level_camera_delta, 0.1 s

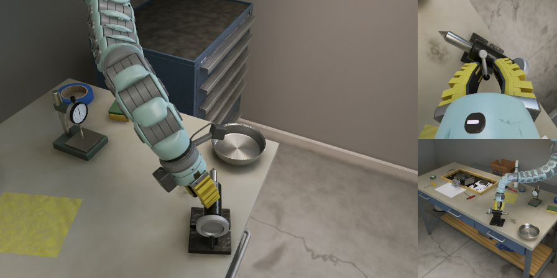R 13 515 424, 43 90 -2, 56 -28 -78, 20. Camera 643, 3 66 75, 100 -5 0

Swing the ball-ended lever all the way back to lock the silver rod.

R498494500501500500499
